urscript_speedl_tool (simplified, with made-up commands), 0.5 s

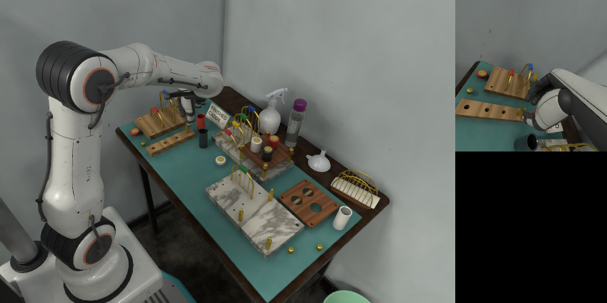R -116 693 912, -6 99 8, -31 -10 94, 29, tips 21 41 177, 34 92 178, 9 91 178, -14 57 94, -31 56 84. Base. Camera 808, 3 69 73, 100 -5 0

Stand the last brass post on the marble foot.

speedl(in_tool([-0.004, -0.007, 0.066, 0.00, 0.00, 0.00]), a=5)
rq_move(205)
set_thumb([0.000, -0.001, 0.000])
set_index([0.000, 0.000, 0.000])
set_middle([0.000, 0.000, 0.000])
set_ring([0.000, 0.000, 0.001])
set_little([0.002, 0.000, 0.000])
set_base([0.000, 0.000, 0.000])
